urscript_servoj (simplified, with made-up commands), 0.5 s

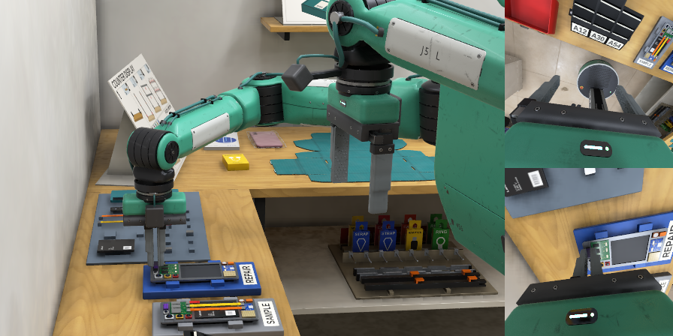R joints 84 51 -89 95 86 -86 144, 617 -305 46, 0 0 -100, -99 16 0, 7. L joints 126 48 -95 116 121 -99 69, 449 203 333, 0 0 -100, 0 -100 0, 110. Torso joints 548. Camera 845 1102 649, -27 -92 -29, -96 27 1
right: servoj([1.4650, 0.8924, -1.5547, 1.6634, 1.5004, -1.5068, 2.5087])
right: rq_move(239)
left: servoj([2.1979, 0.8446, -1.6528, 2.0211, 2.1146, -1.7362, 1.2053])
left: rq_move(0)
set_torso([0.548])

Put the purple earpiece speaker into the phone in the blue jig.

right: servoj([1.4578, 0.8939, -1.5554, 1.6615, 1.4960, -1.4991, 2.5050])
right: rq_move(245)
